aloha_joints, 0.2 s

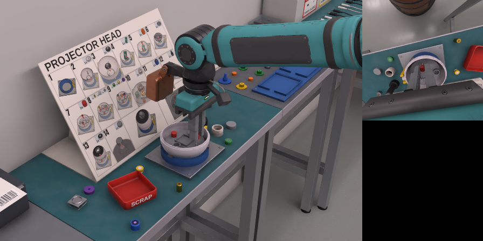R joints -5 -2 110 0 72 -2, 620 47 84, 0 0 -100, -12 99 0, 13. Camera -72 837 803, 57 -61 -55, -73 -69 1
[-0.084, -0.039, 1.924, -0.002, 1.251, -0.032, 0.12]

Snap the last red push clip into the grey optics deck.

[-0.085, -0.034, 1.942, -0.002, 1.228, -0.031, 0.00]
